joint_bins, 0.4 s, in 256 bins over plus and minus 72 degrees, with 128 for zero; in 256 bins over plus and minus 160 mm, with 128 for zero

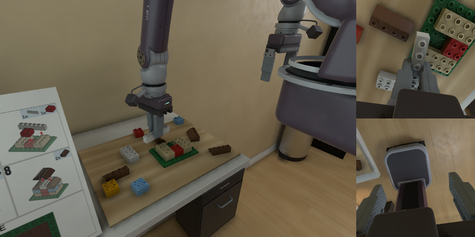R joints -15 15 18 127 0 20 16, 331 -115 228, 0 0 -100, 0 -100 0, 94. L joints 13 44 29 92 -2 15 -83, 428 274 78, 0 1 -100, -95 -30 0, 15. Torso joints 805. Base. Camera -39 471 379, 77 -45 -45, -51 -86 1

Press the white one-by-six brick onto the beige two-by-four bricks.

128 128 128 128 128 128 128 255 120 129 131 130 128 124 117 0 128 128 128 128
